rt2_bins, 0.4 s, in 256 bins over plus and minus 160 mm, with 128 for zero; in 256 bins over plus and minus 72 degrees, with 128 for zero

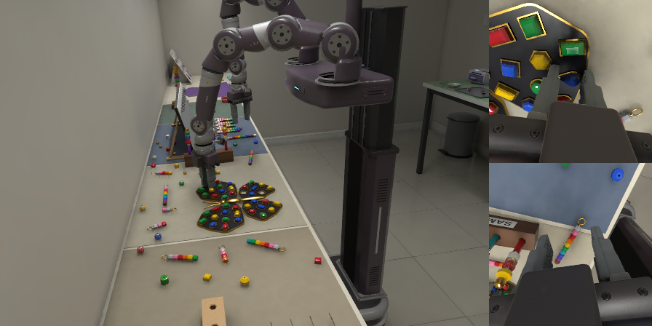R 303 -277 150, -1 0 -100, -90 -43 1, 50. L 471 45 21, 0 0 -100, 57 -82 0, 29. Base. Camera 470 1239 599, -10 -91 -40, -99 14 -6

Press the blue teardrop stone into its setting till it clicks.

0 128 128 128 128 128 128 120 134 118 138 128 128 128 178 128 128 128
